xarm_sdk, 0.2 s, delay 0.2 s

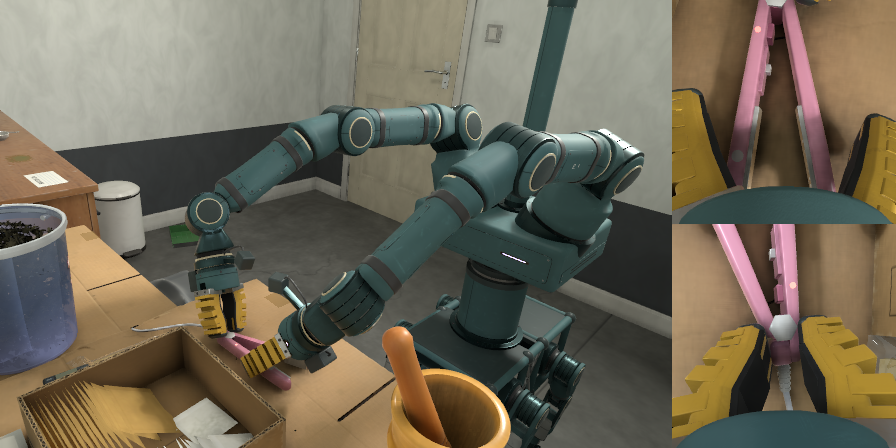R 772 -121 32, 16 52 -84, 94 18 29, 15. L 744 -22 27, 17 -65 -74, -98 -15 -10, 76. Camera 1109 463 520, -65 -65 -40, -72 69 6
right.set_servo_cartesian([771.8, -121.4, 31.7, 161.0, -27.2, 109.8])
right.set_gripper_position(149)
left.set_servo_cartesian([743.9, -22.3, 27.1, -172.0, -41.8, -86.8])
left.set_gripper_position(741)

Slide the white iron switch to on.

right.set_gripper_position(93)
left.set_servo_cartesian([755.5, -20.6, 24.3, -172.0, -41.8, -86.8])
left.set_gripper_position(351)
